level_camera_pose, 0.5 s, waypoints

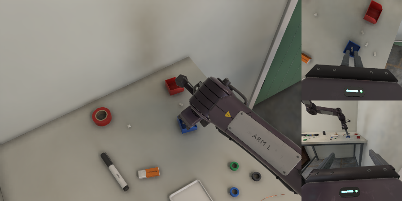R 640 715 731, -93 7 -37, -37 -10 92, 110. L 66 768 433, -19 95 24, 78 0 62, 14. Camera 825, -6 83 55, 100 7 0
R660679433407507463463490592110 L517692358481595524578500562014

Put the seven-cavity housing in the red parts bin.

L515702361481595524578500563014
